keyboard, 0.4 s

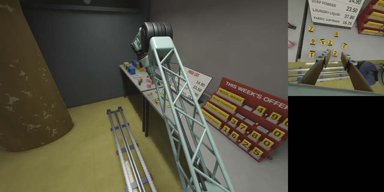R 97 442 994, 45 89 -3, 26 -16 -95, 48. Base. Head -23 32. Camera 689, 0 53 85, 100 0 0

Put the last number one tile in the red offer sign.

> a21 f77 w70 i1
